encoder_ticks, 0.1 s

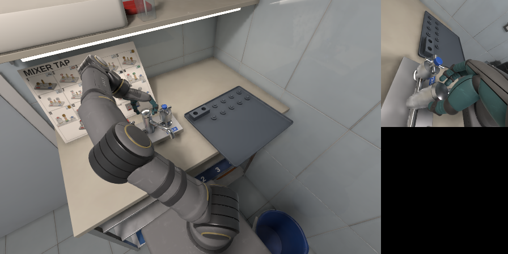R joints 132 -43 119 73 2 98 110, 479 -5 137, 0 -1 -100, -49 -87 1, 43, tips 13 11 105, 21 66 105, 5 67 105. Torso joints 464. Base. Head -34 50. Camera 4 116 592, 53 -36 -76, -56 -83 0
3547,1559,3398,2873,2071,3162,3298,43,13,11,105,21,66,105,5,67,105,464,0,0,2048,1657,2616

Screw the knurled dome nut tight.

3458,1637,3382,2987,1995,3021,3187,43,13,12,105,21,66,105,5,67,105,464,0,0,2048,1655,2616
